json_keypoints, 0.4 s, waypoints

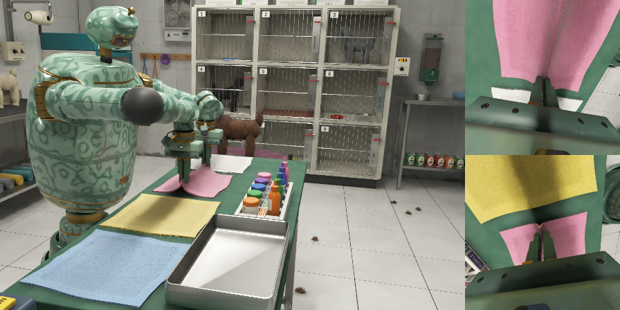R 392 -56 50, 0 0 -100, -100 4 0, 6. L 401 145 51, 0 0 -100, -100 3 0, 4. Base. Camera 807 -1208 430, -22 95 -24, 97 23 3
{"right": {"points": [391.3, -56.1, 169.6, 404.8, -56.5, 49.6, 378.6, -55.5, 49.5]}, "left": {"points": [400.8, 145.1, 171.4, 388.8, 144.9, 51.4, 413.3, 144.2, 51.4]}, "base": [0.0, 0.0, 0.000]}

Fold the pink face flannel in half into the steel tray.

{"right": {"points": [391.0, -56.7, 175.2, 404.9, -57.2, 55.3, 377.7, -56.2, 55.2]}, "left": {"points": [401.0, 145.4, 176.1, 391.1, 145.2, 56.1, 411.0, 144.6, 56.1]}, "base": [-0.1, 0.0, 0.001]}
